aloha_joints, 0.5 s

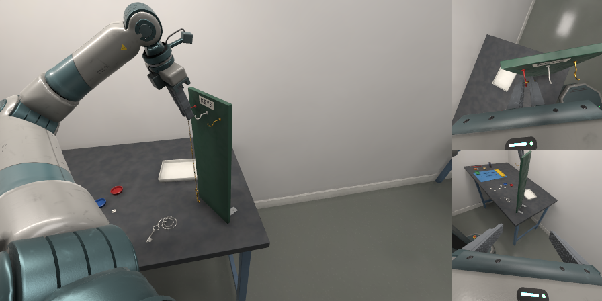R joints 80 28 -44 86 -71 89 -39, 640 -37 1311, -8 77 -63, 99 16 7, 128. L joints -32 89 66 115 -88 102 18, 461 577 1267, 37 6 -93, -7 -99 -9, 15. Torso joints 798. Camera 118 65 1541, 58 58 -57, 71 -71 0
[-0.562, 1.560, 1.160, 2.002, -1.540, 1.788, 0.320, 0.11, 1.395, 0.483, -0.771, 1.499, -1.233, 1.557, -0.687, 1.00, 0.798]

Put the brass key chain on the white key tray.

[-0.590, 1.688, 1.116, 1.877, -1.452, 1.897, 0.306, 0.00, 1.394, 0.483, -0.771, 1.498, -1.232, 1.557, -0.688, 1.00, 0.798]
